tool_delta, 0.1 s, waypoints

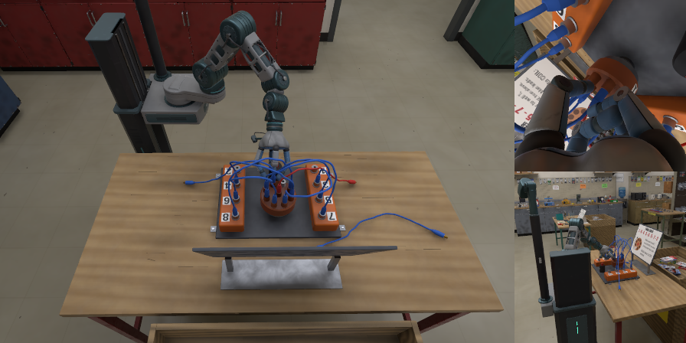R 58 836 647, -3 65 -76, 100 9 3, 27, tips 0 -27 157, -15 0 129, 0 20 158, 23 0 97. Base. Camera 990, 0 78 62, 100 0 0

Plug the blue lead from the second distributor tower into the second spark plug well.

R501500498500499500499t500499500i498500498m500500500r501500502 B500500500
